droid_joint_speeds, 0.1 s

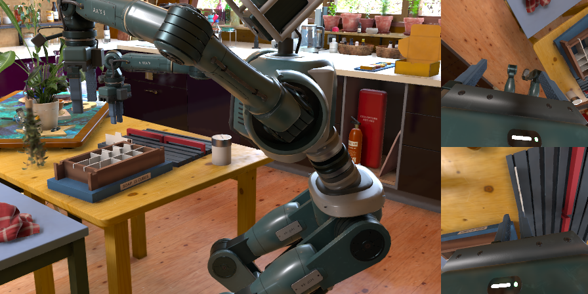R joints 91 52 -87 55 -92 94 38, 556 -465 125, 0 0 -100, -57 -82 0, 18. L joints 133 33 -114 81 124 -98 42, 482 195 330, 0 0 -100, 0 -100 0, 110. Torso joints 165. Base. Camera 184 1298 564, 0 -96 -29, -100 0 0

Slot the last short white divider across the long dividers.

[-0.14, -0.04, -0.01, -0.27, 0.00, -0.15, -0.22, 0.83, -0.01, 0.00, 0.00, -0.01, 0.00, 0.00, 0.00, 0.00, 0.000, 0.000, 0.000, 0.00]
